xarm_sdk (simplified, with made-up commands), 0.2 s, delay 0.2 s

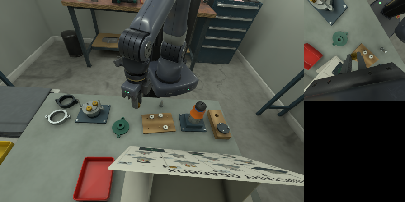R 317 -275 128, 1 0 -100, -71 71 0, 18. Base. Camera 639 -370 522, -60 29 -75, 36 93 7
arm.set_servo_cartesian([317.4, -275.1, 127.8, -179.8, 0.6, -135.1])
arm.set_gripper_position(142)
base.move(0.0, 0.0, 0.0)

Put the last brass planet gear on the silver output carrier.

arm.set_servo_cartesian([252.6, -377.6, 139.8, -180.1, 0.2, -137.7])
arm.set_gripper_position(71)
base.move(0.0, 0.2, 0.0)
